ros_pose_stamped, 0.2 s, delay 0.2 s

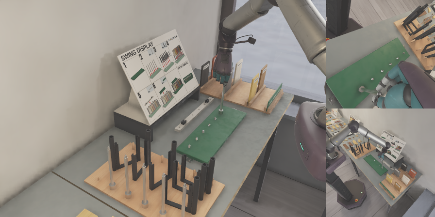R 368 -446 175, 0 -31 -95, 1 95 -31, 2, tips 15 34 125, 16 59 126, 7 44 74, -10 40 66, -22 39 60. Base. Camera 393 773 773, 17 -83 -53, -98 -21 1
pose: {position: {x: 0.3677, y: -0.4459, z: 0.1750}, orientation: {x: 0.003, y: 0.988, z: -0.157, w: 0.001}}
gripper: {position: 0.0018}
thumb: {thumb_x: 0.0149, thumb_y: 0.0342, thumb_z: 0.1249}
index: {index_x: 0.0157, index_y: 0.0586, index_z: 0.1258}
middle: {middle_x: 0.0065, middle_y: 0.0435, middle_z: 0.0737}
ring: {ring_x: -0.0097, ring_y: 0.0401, ring_z: 0.0660}
little: {little_x: -0.0215, little_y: 0.0392, little_z: 0.0598}
base: {forward: 0.0000, left: 0.0000, turn_left: 0.000}

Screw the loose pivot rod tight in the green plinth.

pose: {position: {x: 0.3702, y: -0.4478, z: 0.1745}, orientation: {x: 0.411, y: 0.898, z: -0.142, w: -0.066}}
gripper: {position: 0.0001}
thumb: {thumb_x: 0.0165, thumb_y: 0.0493, thumb_z: 0.1198}
index: {index_x: 0.0181, index_y: 0.0462, index_z: 0.1208}
middle: {middle_x: 0.0065, middle_y: 0.0435, middle_z: 0.0707}
ring: {ring_x: -0.0096, ring_y: 0.0401, ring_z: 0.0630}
little: {little_x: -0.0205, little_y: 0.0392, little_z: 0.0570}
